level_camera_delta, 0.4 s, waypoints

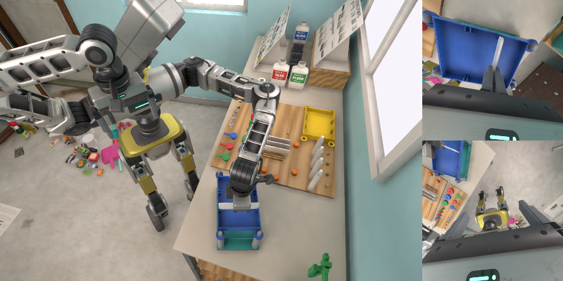R -216 430 403, 0 100 0, -85 0 -52, 110. L 61 732 309, -1 100 0, -1 0 -100, 3. Base. Camera 929, -3 78 62, 100 4 0

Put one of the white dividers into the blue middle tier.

R500500500 L500525500500500499498 B500500500
